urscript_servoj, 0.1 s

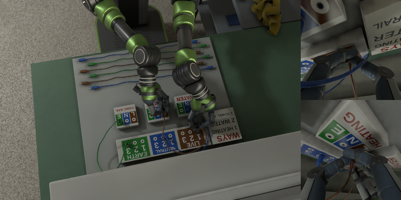R joints -25 17 86 141 52 85, 693 15 59, 52 35 -78, -74 64 -21, 0, tips 0 -5 142, 12 -5 140, -12 12 147. L joints -13 27 71 130 58 101, 781 144 59, 62 -9 -78, 40 89 21, 0, tips 0 4 141, 12 4 141, -12 -13 148. Torso joints 546. Base. Camera 899 -114 992, -27 9 -96, 20 98 4
servoj([-0.4305, 0.2982, 1.4939, 2.4630, 0.9096, 1.4885]) # right
rq_move(255) # right
set_thumb([0.000, -0.005, 0.142]) # right
set_index([0.012, -0.005, 0.140]) # right
set_middle([-0.012, 0.012, 0.147]) # right
servoj([-0.2203, 0.4675, 1.2373, 2.2605, 1.0061, 1.7646]) # left
rq_move(255) # left
set_thumb([0.000, 0.004, 0.141]) # left
set_index([0.012, 0.004, 0.141]) # left
set_middle([-0.012, -0.013, 0.148]) # left
set_torso([0.546])
set_base([0.000, 0.000, 0.0000])

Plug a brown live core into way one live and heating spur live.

servoj([-0.4320, 0.2995, 1.4889, 2.4590, 0.9154, 1.4874]) # right
set_thumb([0.000, 0.004, 0.138]) # right
set_index([0.012, -0.009, 0.138]) # right
set_middle([-0.012, 0.002, 0.144]) # right
servoj([-0.2210, 0.4703, 1.2311, 2.2590, 1.0095, 1.7616]) # left
set_thumb([0.000, -0.017, 0.128]) # left
set_index([0.012, 0.013, 0.136]) # left
set_middle([-0.012, 0.015, 0.134]) # left
